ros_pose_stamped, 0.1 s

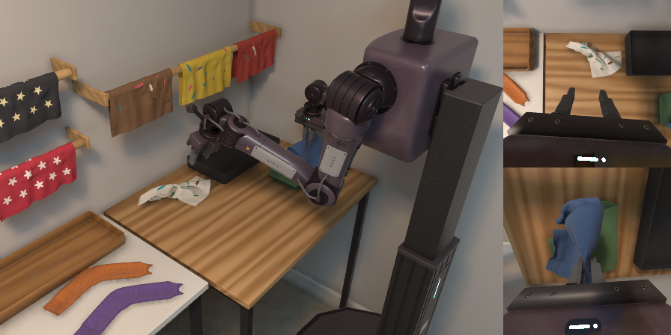R 468 -175 944, 6 2 -100, 99 14 7, 12. L 537 296 1046, 42 0 -91, 0 -100 0, 46. Base. Camera -426 1103 1822, 57 -62 -54, -72 -69 3
right_pose: {position: {x: 0.4680, y: -0.1752, z: 0.9438}, orientation: {x: 0.655, y: 0.755, z: 0.027, w: 0.019}}
right_gripper: {position: 0.0122}
left_pose: {position: {x: 0.5366, y: 0.2965, z: 1.0457}, orientation: {x: 0.976, y: -0.002, z: 0.216, w: 0.000}}
left_gripper: {position: 0.0461}
base: {forward: 0.0000, left: 0.0000, turn_left: 0.000}

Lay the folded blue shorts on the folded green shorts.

right_pose: {position: {x: 0.4855, y: -0.1736, z: 0.9302}, orientation: {x: 0.655, y: 0.755, z: 0.016, w: 0.011}}
right_gripper: {position: 0.0074}
left_pose: {position: {x: 0.5364, y: 0.2966, z: 1.0457}, orientation: {x: 0.976, y: -0.002, z: 0.216, w: 0.001}}
base: {forward: 0.0000, left: 0.0001, turn_left: 0.000}
